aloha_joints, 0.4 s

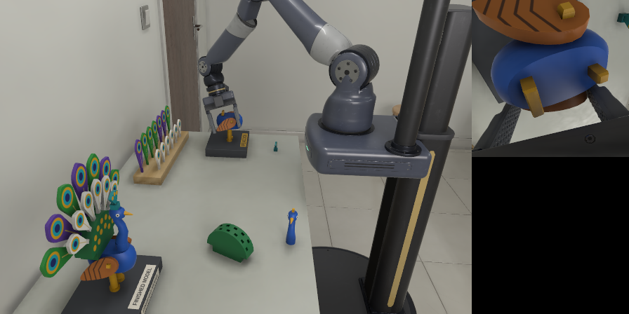R joints 29 61 77 8 65 52, 441 -178 863, -28 29 -91, -96 -13 26, 81. Torso joints 576. Base. Camera 297 1065 1392, 8 -88 -46, -100 -9 0
[0.502, 1.056, 1.351, 0.132, 1.138, 0.900, 0.74, 0.576, 0.000, 0.000, 0.000]

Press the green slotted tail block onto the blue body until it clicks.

[0.504, 1.054, 1.348, 0.131, 1.145, 0.899, 0.80, 0.576, 0.000, 0.000, 0.000]
